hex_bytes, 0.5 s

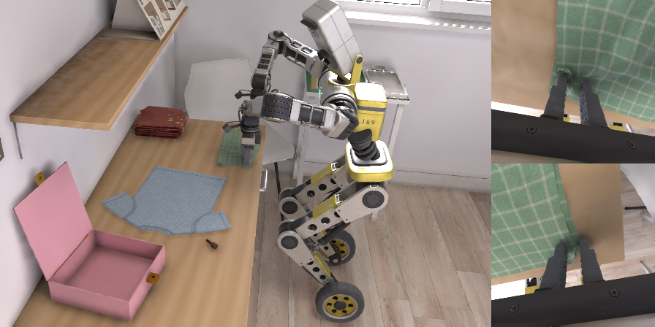R 103 984 1880, 0 100 0, 9 0 100, 18. L 66 985 1625, 0 100 0, 9 0 100, 18. Base. Camera 1002, 3 53 85, 100 -6 0

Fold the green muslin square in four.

8149547CA800800800D697CE64E7C17FB7F3816D6C800800800
